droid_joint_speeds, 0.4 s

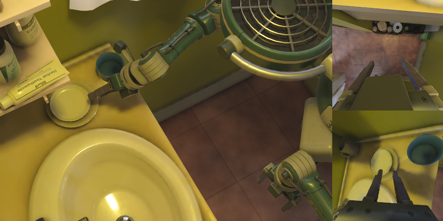R joints 34 64 -39 80 37 -61 -63, 431 -500 892, 47 -42 -78, -84 5 -54, 30. L joints 67 10 -87 108 68 -96 96, 242 -7 878, 0 0 -100, 0 -100 0, 80. Torso joints 567. Camera 718 41 2167, -29 -28 -92, -78 63 5

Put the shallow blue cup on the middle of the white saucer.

[-0.15, 0.27, -0.13, 0.33, -0.15, 0.11, -0.30, 0.63, 0.00, 0.00, 0.00, 0.00, 0.00, 0.00, 0.00, 0.00, 0.000]
